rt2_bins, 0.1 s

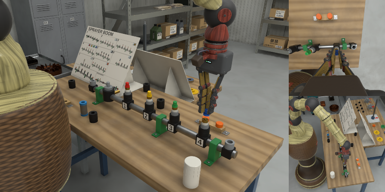R 551 -311 178, -1 0 -100, 22 -98 -1, 11. Base. Camera -4 -799 558, 50 75 -43, 83 -55 0

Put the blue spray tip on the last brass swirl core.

0 128 128 128 128 128 128 255 128 128 128
